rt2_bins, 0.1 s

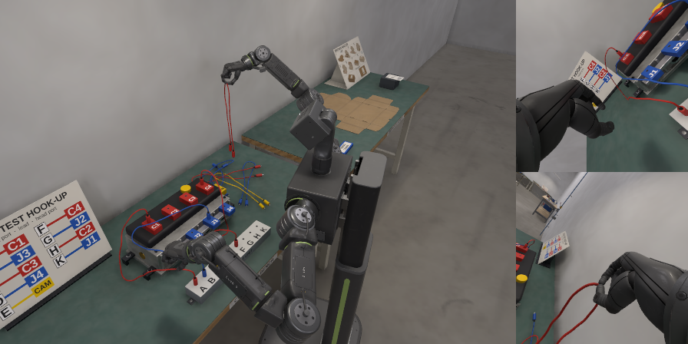R 555 -325 492, 36 37 -86, 60 61 51, 0, tips 14 32 91, 16 43 92, 6 38 53, -9 36 47, -18 35 43. L 380 428 236, 30 11 -95, -92 29 -26, 14, tips 12 -21 104, 13 -59 105, 5 -36 62, -8 -34 56, -18 -33 50. Base. Camera -135 1075 1137, 29 -76 -58, -93 -36 1

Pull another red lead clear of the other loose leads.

0 128 128 128 128 128 128 253 128 128 128 128 128 128 128 128 128 128 128 128 128 128 128 128 128 128 128 128 128 209 128 128 128 128 128 128 128 128 128 128 128 128 128 128 128 128 128 128
